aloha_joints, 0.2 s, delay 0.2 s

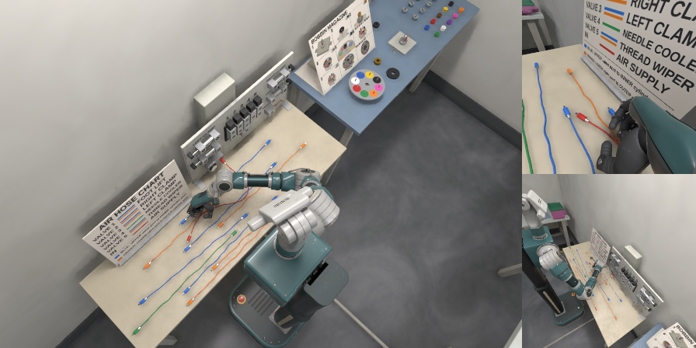R joints 22 30 -47 96 61 -55 9, 433 31 62, -37 36 -86, 79 60 -8, 10, tips 18 29 106, 18 64 107, 6 43 74, -10 40 66, -21 39 60. Torso joints 783. Base. Camera -30 269 1702, 23 -31 -92, -73 -68 4
[0.376, 0.518, -0.814, 1.677, 1.067, -0.953, 0.157, 0.10, 0.018, 0.029, 0.106, 0.018, 0.064, 0.107, 0.006, 0.043, 0.074, -0.010, 0.040, 0.066, -0.021, 0.039, 0.060, 0.783, 0.000, 0.000, 0.000]

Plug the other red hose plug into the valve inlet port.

[0.240, 0.363, -0.796, 1.652, 0.695, -0.771, 0.433, 0.10, 0.017, 0.029, 0.106, 0.018, 0.065, 0.107, 0.006, 0.044, 0.074, -0.010, 0.040, 0.066, -0.021, 0.039, 0.059, 0.783, 0.000, 0.000, 0.000]
